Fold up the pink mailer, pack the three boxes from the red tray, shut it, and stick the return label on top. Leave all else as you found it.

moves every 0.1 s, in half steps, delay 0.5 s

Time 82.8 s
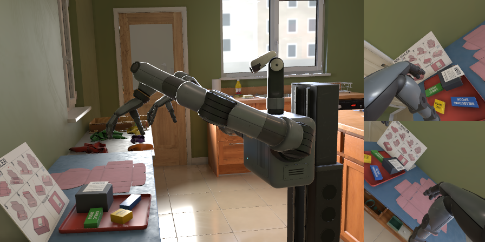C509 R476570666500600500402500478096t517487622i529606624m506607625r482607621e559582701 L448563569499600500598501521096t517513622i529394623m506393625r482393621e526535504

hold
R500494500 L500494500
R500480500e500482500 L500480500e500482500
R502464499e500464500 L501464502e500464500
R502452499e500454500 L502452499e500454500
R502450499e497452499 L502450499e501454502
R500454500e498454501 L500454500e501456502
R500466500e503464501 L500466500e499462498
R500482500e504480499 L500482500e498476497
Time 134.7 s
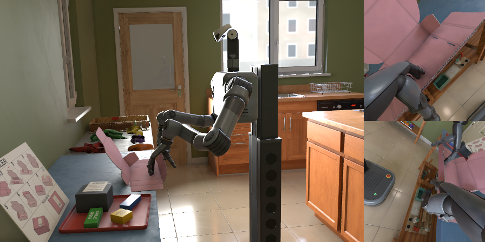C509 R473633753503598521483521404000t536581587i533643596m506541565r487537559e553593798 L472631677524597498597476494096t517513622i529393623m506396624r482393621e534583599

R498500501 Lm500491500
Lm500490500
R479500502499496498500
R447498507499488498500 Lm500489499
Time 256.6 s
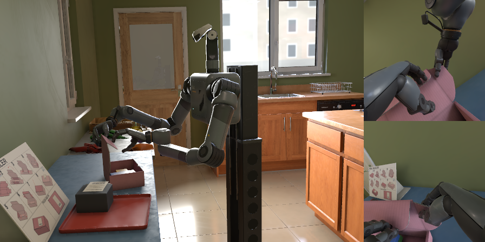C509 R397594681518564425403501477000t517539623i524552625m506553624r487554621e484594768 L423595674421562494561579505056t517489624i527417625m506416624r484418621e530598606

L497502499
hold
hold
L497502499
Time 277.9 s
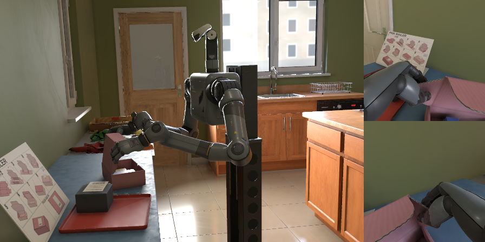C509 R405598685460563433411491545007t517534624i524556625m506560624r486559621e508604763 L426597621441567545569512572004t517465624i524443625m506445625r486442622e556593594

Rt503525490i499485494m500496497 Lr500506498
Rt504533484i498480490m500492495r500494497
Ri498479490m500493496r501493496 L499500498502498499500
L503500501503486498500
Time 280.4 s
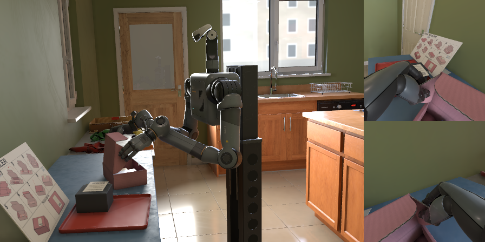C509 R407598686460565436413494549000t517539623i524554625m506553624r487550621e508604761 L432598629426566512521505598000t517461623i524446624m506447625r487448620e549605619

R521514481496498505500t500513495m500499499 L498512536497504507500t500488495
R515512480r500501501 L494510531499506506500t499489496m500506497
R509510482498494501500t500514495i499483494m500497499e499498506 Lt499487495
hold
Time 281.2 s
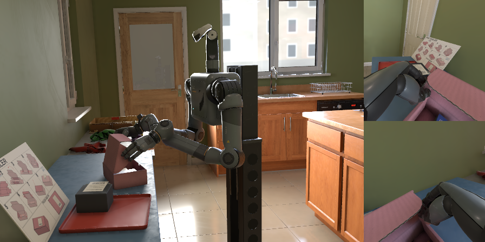C509 R412600685452560436416490553001t519541623i525561627m506555624r487547620e516605761 L435600636421561506516510598001t520459622i525439626m506445626r487450620e552605622

Rt499506498i499485496m500498499 Lt498495498r500499501
Rr500501500 L491506516t498496499i499512497
R508514487497496502500t498505498i499485496 L496512519501508504500
R517522489494496509500 L504520524497506509500t498496499m500505498
R522528493493496512500i499486495 L510526525496506512500
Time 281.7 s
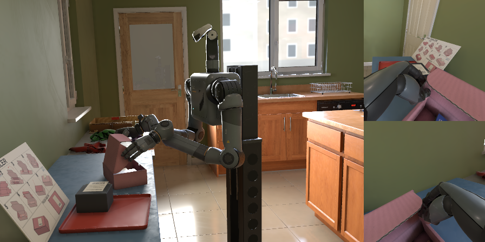C509 R413600685452560436416489553001t519541623i525562627m506555625r487547620e516605761 L434600636421561506516510598002t520459622i525438626m506444626r487449620e552606622

R522530493492494510500 L510526522496508512500i499513496
R515524490495494506500t499505498 L504520519
Ri499485496m500498499 L496512515501508502500
Rt500505499 Lt500494498
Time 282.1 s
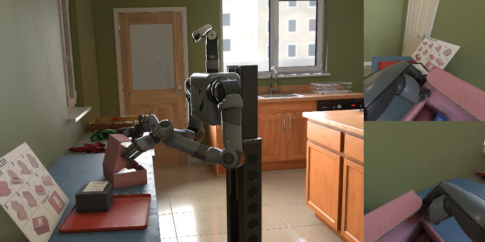C509 R413600685450558436417488554002t519540623i525562627m506555625r487548620e520605761 L435601637419559506515511598005t520461623i525436627m506444626r487448621e554605622

hold
R501512487 L492508510
R505520489498494504500t500508498i499483496m500497499 L498518511498510504500t500492497i499516496r500501500
R513530494497492509500i499483495 L505530514495512511500e517490469
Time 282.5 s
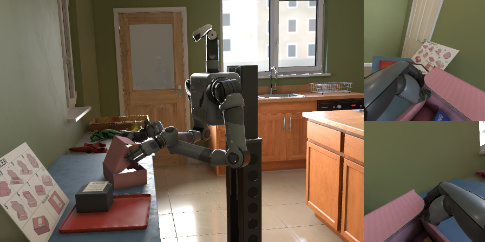C509 R417603686445551434418483555003t518540623i525563627m506556625r487548620e527604762 L438604639415552504514516598007t519462623i525434627m506443627r487448621e558605621

R517536496496490512500 L509536513493516512500
R513538498497488514500 L510538510492518510500
R511538502497486514500 L509538506491516508500
R508536504498486511500 L507536503493516507500
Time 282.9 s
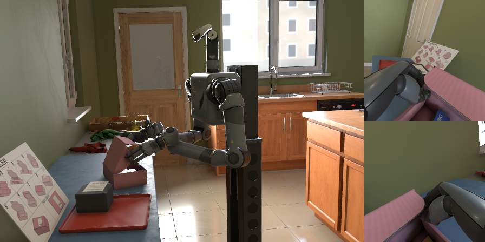C509 R417604686445550433418482555003t519540623i525564628m506556625r487548620e528604762 L438604639414550504514517598007t519462623i525434627m506443627r487448621e559605620

R504528499499488506500 L504526502
R501518497 Lt502492498
hold
L496508505499506496500
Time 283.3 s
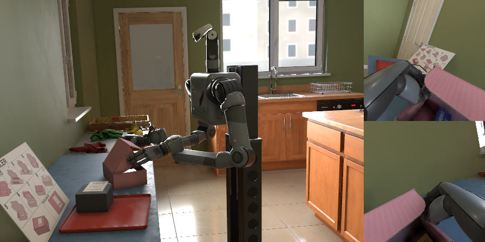C509 R420609688442542430419475552003t518540623i525564628m506557625r487548620e536602763 L441609640410542506517525595007t518462623i525434627m506443627r487449621e563602613

hold
Rt499507497i499486496m500498499 L495506506501506497500t501490497m500506497r500501500
R499508496t500503499i500495499m500499500 Lt502484494i498518494m500508496
R499506496t500499500i500501500m500501500 Lr500502499
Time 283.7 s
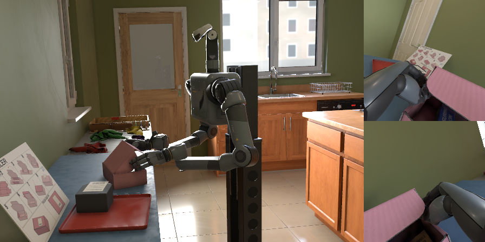C509 R421612689443539428418471550005t520539624i525564628m506556625r487548620e537601765 L443612639408539508520528594006t519462623i525436627m506443626r487449621e565601611

R499504496i500501500m500502500r500502500 Li498519494
R503502498t499498500i500501500m500502500r500503500
R530508511503502493500t499497500i500501499m500502500r500503500 L496506505
R559516530505512487500t499494500i500503499m500505500r499506500
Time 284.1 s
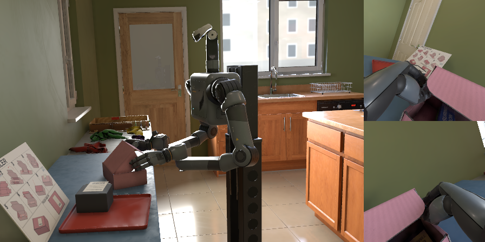C509 R421612689443539428418471549005t520539623i525564627m506556625r487548620e537601765 L443612639408539508520528594006t520462623i525436627m506443626r487450621e565601611

R547510555508518483500t498489500i501506498m500510500r498517501e563472510
R515498575508518480500t498485500i501508497m500514500r498522501e532478522
R471472564515510483500t498483500i501509498m500515500r498522500e474496537 Lt501485494i499513495m500503499
R441454538523498487500t498490498m500511499e417510552 Lt499486495m500501500
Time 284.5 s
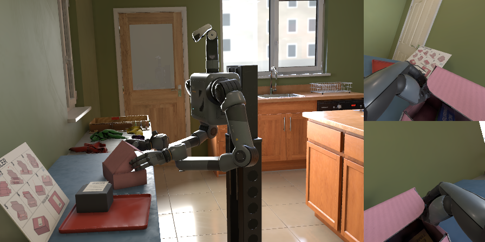C509 R422612689444540427417472549010t520537624i525568628m506558625r487550620e539600765 L442612639408539508520528594004t520460622i525436627m506444626r487451620e565601611

R433444502529486490500t499494499e379512553 Lt500484494
R437440478532480493500t500499500i500501500m500502500e364506542
R444438463533476495500i500499500e362496529
R450438459530476494500e363488516 Lt499486495
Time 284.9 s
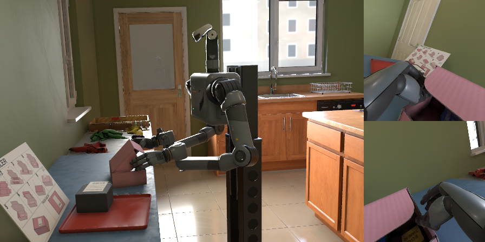C509 R428613702442551437421480557036t518520624i526575625m506571625r485569621e545596770 L442613640409540510522528594000t521461623i524442625m506449624r487451620e564601610

R459442458530476494500t500501500
R467446455530476494500
R480454453528474495500
R493466454527474494500
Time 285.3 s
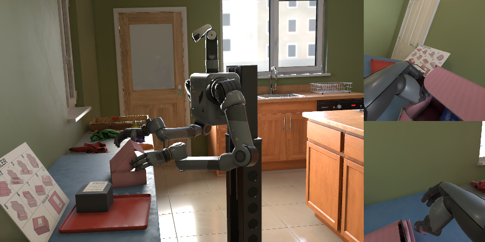C509 R415602701452567443413474543049t517513623i527580625m506579624r485579621e518598779 L442613640409540510522528593000t521460622i525441625m506448624r487451620e565600610

R503474454527474494500
R510480454527474494500e429468485 Lt499485494m500501500
R519486450527474494500e436470481
R527490450526474492500e443474473
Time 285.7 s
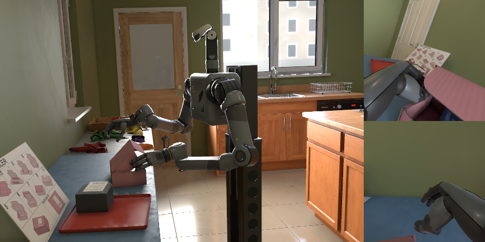C509 R407590692465580452406471520048t517514624i526579625m506579625r485579621e492593779 L442613640409540510522528593000t521460623i525441625m506448624r487451620e565601610

R532494451526472492500
R538498452526472492500
R545504452524472493500
R552508452523472491500
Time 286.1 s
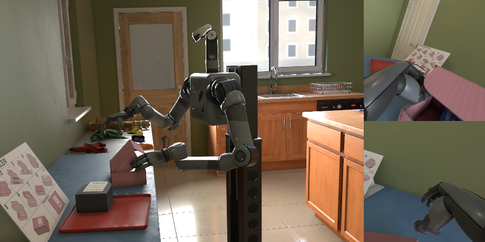C509 R409586682477590464404473495048t517514624i526579625m506579625r485579621e477587775 L442613640409540510522528593000t521460623i525441625m506448625r487451620e565600610

R561514451525472490500
R569520453522472490500
R563530454517476493500 Lt498485494m500501500
R549538459512482499500
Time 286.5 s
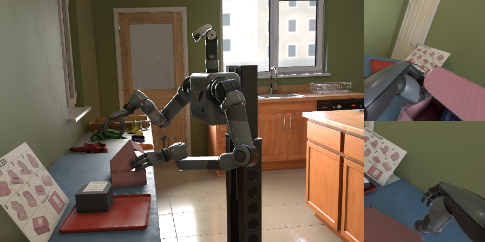C509 R417585673488597479406482471048t517514624i526579625m506579625r485579621e467582768 L442613640409540510522528593000t521460623i525441625m506448625r487451620e565600610

R531544467503490505500e502506489
R512542475496496508500
R501528487495498506500
R499516496
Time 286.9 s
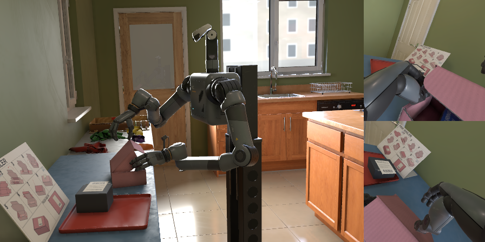C509 R431589663497600494414494450048t517514624i526579625m506579625r485579621e462581759 L442613640409540510522528593000t521460623i525441625m506448625r487451620e565600610

Rt501503500
hold
Rt501504500
Lt498488496i499510497m500500499
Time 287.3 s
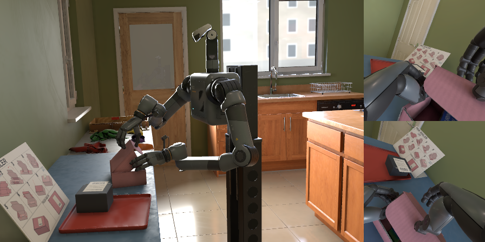C509 R437597657493600496418492444050t516512624i526579625m506579625r485579621e463583758 L442613640409540510522528593000t520460623i525441625m506447625r487451620e565600610

Rt501505500 L499500498t499496499i500504499m500500499
L499498498t500501500i500499500m500499500r500499500
Rt501505500 L499498498t500501500
L503496501t500502500i500499500m500498501r500497500
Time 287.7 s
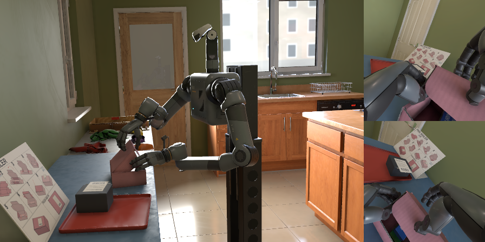C509 R437598656493600495418491443050t516512624i526579625m506579625r485579621e464583758 L442613640409540510523528593000t520460623i525441625m506447625r487451620e565600610

L532504505t500502500i500498500m500497501r500497500
Rt501505500 L563514508t499505500i500495499m500494500r499493500
L571510483t498512500i501492499m500487499r499490500e557470471
L555500450500500500500t497517500i501488499m500484499r499486501e549458452
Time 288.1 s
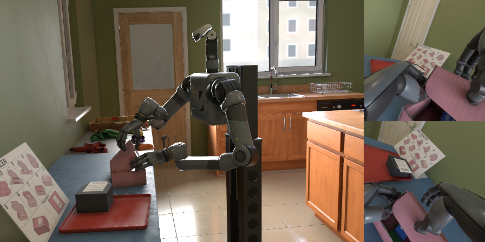C509 R437598656493600495418491443049t517513624i526579625m506579625r485579621e464583758 L442613640409540510523528593002t521461623i525439626m506447625r487450620e565600610

Rt500503500 L523490424497502492500t498517501i501488500m500485500r499483501e533456446
R496502498 L489482413496504483500t498510500i501493500m500489500r499488501e513460448
Rt500502500 L461474418492504474500r499490500e487472453
L444470425489506469500e465482456
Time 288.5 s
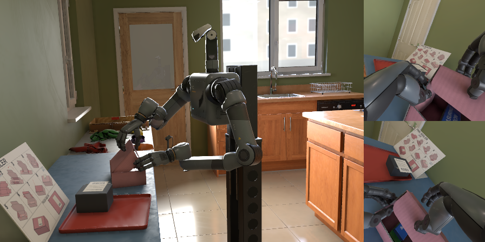C509 R437598656493600495418491443047t517515624i526579625m506579625r485579621e464583758 L451614641409541511523527593010t520465623i525436625m506442625r487445620e573597607

R499508503498506501500 L438470426489508466500e450480452
R503512505498514504500t500501500 L439472425489510466500e446472445
R506514505499518506500 L444472422489512466500e444458439
R506514505499518506500 L448474417489514466500e446444435
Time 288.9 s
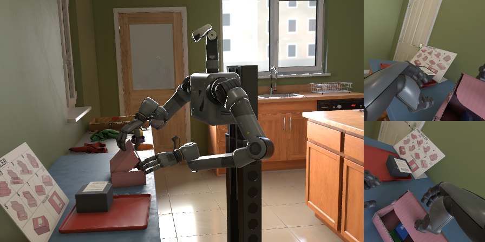C509 R437598656493600495418491444046t517516624i526579625m506579625r485579621e464583758 L454611624413548511527528592042t517482624i526423625m506424625r485427621e577588596

R506514505498516504500 L453472413492516467500e453430438
R506514505498514504500 L457472408493518468500e459418441
R506516505497510507500t499500500 L463474404492520471500e467412448
R503516505497504509500 L470476402492522474500e472410456
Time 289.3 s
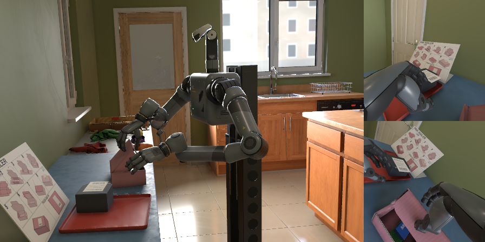C509 R438599657491599495414490449046t517516624i526579625m506579625r485579621e465585757 L442606608429569512541527587044t517483623i526423625m506423625r485423621e566582584

R503518505497500509500 L477478399491524477500
R502518503497500509500 L484480399490526478500
R504520502497500509500t500500499 L496482399489526481500
R504518502495500511500i500498500 L508484398488528486500
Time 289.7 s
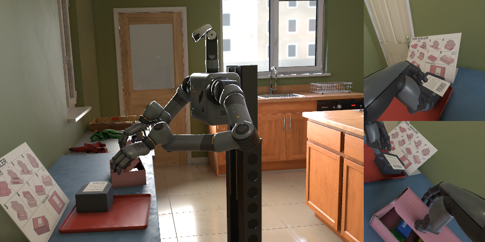C509 R439602658487599494410486460047t517516624i527580625m506579625r485579621e468587757 L432601589449585515558520579044t517483623i526423625m506423625r485423621e557565571

L516488399486530490500
R500508500 L523490399486530493500
R498506501 L529490400485530496500
R498504501t500502501 L531492404483530500500
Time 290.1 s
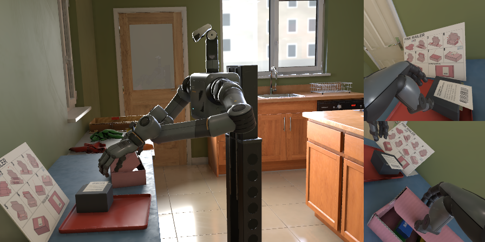C509 R440605658480598491411478461048t517515624i527580625m506579625r485579621e470588760 L428597568468593517574514565044t517483623i526423625m506423625r485423621e553547565

L537494405479530502500
Rt500503501 L541494407478530503500
L542496409477528506500
Rt500503500 L540498417477526506500
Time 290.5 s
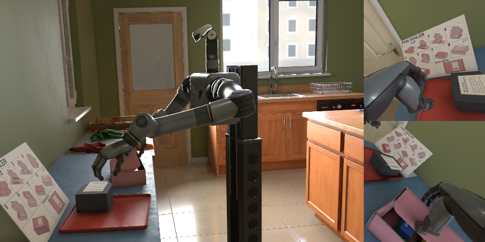C509 R440606658476596489411474462049t517513623i526579625m506579625r485579621e471588761 L433594546478597513588514546044t517483623i526423625m506423625r485423621e554536564

L526500446485518503500
L511500480
hold
L498498501
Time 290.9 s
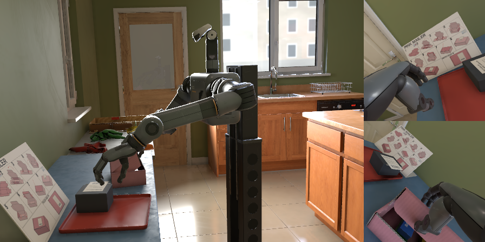C509 R440606658476597489411474462049t517514624i526579625m506579625r485579621e471588761 L441592525477597504595521522044t517483623i526423625m506423625r485423621e555534564

R498504501 L498500501500500500500
R504514502496500512500
R511524505490502524500t500503499
R516530506489500530500
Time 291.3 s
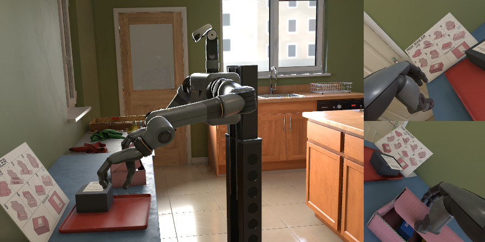C509 R440606658476597489411474462048t517514624i526579625m506579625r485579621e471588761 L446592515475597498596525511044t517483623i526423625m506423625r485423621e555536564

R519530506489500530500
R522530504492500520500i500497500
R526528499496498508500t500501500e512504507
R529526497500498500500e509506499
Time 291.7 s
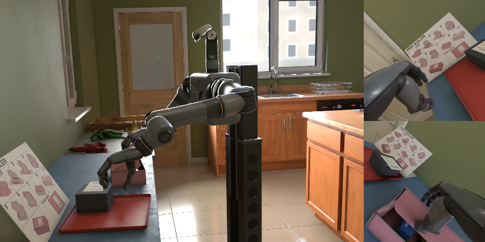C509 R441608659470595487413468463048t517514624i526579625m506579625r485579621e473589763 L446592515475597498596525511044t517483623i526423625m506423625r485423621e555536564

R531524496501500494500t500500501i500495500e510510493
R522520497503500493500
Rt501497500
Rt500498500m500498499
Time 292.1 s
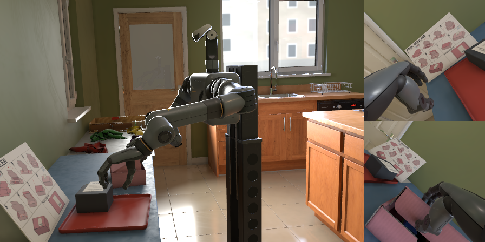C509 R444613659455587481420451466048t517516623i527581625m506580625r485579621e477591767 L445592515475597498596525511044t517483623i526423625m506423625r485423621e555536564

hold
R502502499 L500498500
R503512501
R504526499m500499500
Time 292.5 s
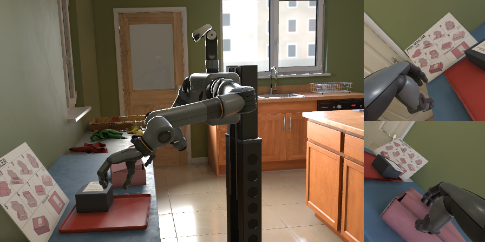C509 R449617659456588482419453466047t517516624i526579625m506580625r485579621e478592766 L445592515475597498596525511044t517483623i526423625m506423625r485423621e555536564

R503532501
R501528502
R501518502
Ri500499500
Rm500499501
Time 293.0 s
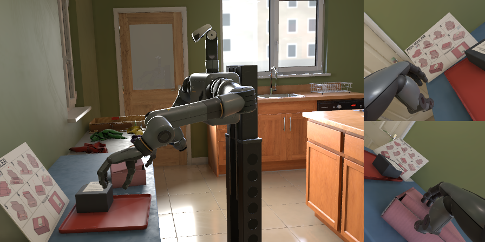C509 R450619659457588482419453466048t517514624i526578625m506579624r485579621e479593766 L445592515475597498596525511044t517483623i526423625m506423625r485423621e555536564

Ri500499499
R499500498t500502500i500497500m500498501r500498500
R499466496502498499500t500503500i500498500m500499500
R499426488502494496500t501508499i500496499m500497499e479490490
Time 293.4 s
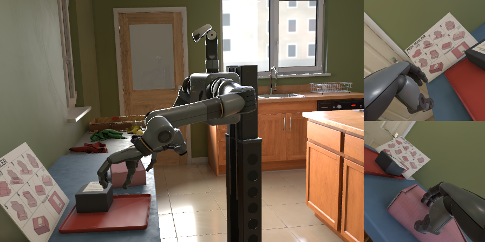C509 R450623659456588481419453466048t517514624i526578625m506580624r485579621e480593766 L445592515475597498596525511044t517483623i526423625m506423625r485423621e555536564

R484416465504486492500t500501500i500501500m500498500e459482472
R462432441509476489500m500499500e446476457
R447448430510470486500e441470453
R437456429509468484500e439460457
R431460434507468486500e439452464
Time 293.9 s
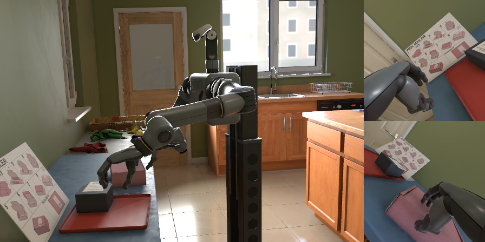C509 R450615658458589481419454464042t517518624i526575624m506578625r485577621e478592765 L445592515475597498596525511044t517483623i526423625m506423625r485423621e555536564

R425462440505466487500
R424468443502464489500
R426474444499464491500
R428484445495466493500
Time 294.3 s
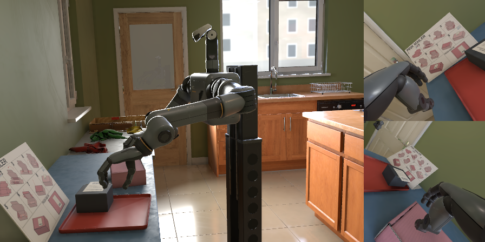C509 R440604644470593480425465444043t517517624i526577625m506577625r485577621e466586756 L445592515475597498596525511044t517483623i526423625m506423625r485423621e555536564

R433492444491466494500
R441502446488464496500e473456470
R447506447487464499500e473452468
R453510452484466501500
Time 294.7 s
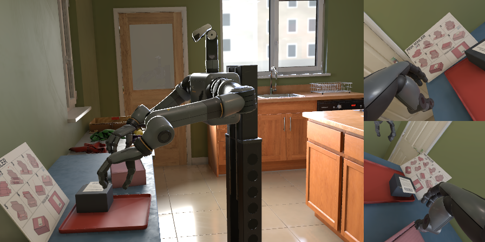C509 R425597631484596477439472425043t517517624i526577625m506577625r485577621e455574749 L445592515475597498596525511044t517483623i526423625m506423625r485423621e555536564

R461512454482468502500
R473514460479472505500
R485514467476474507500
R496518476473478511500
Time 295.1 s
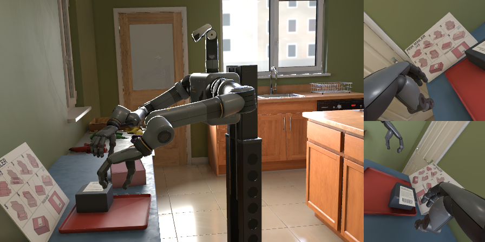C509 R413597618494595468460469414044t517517624i526577625m506577625r485577621e448564741 L445592515475597498596525511044t517483623i526423625m506423625r485423621e555536564

R508518480472480512500
R517532486472482512500
R521542485472484512500
R514554488480490509500
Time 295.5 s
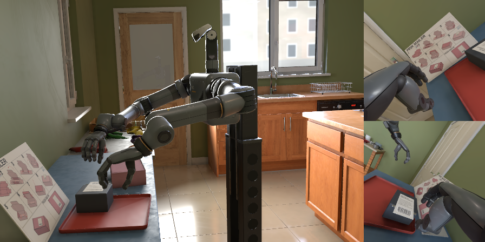C509 R408600608500589454481455413044t517517624i526577625m506577625r485577621e445557734 L445592515475597498596525511044t517483623i526423625m506423625r485423621e555536564

R506558491
R504542495
hold
hold
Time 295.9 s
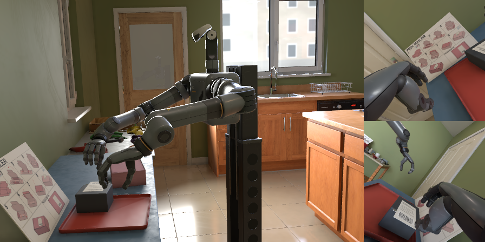C509 R411605604500577436496436423044t517517624i526577625m506577625r485577621e452570729 L445592515475597498596525511044t517483623i526423625m506423625r485423621e555536564

hold
hold
hold
R502510492t500505500i500495500m500495500r500496500
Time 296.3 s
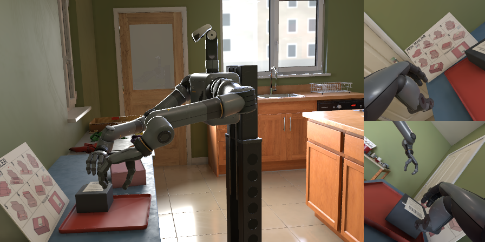C509 R411614602499574433499433426044t517517624i526577625m506577625r485577621e457576724 L445592515475597498596525511044t517483623i526423625m506423625r485423621e555536564

R502520482
R502516472t500505500i500495500m500495500r500496500
R501506470t500504500i499495500m500495500r500496500
R501500480t500504500i499495500m500495500r500496500
Rt500504500i499495500m500495500r500496500
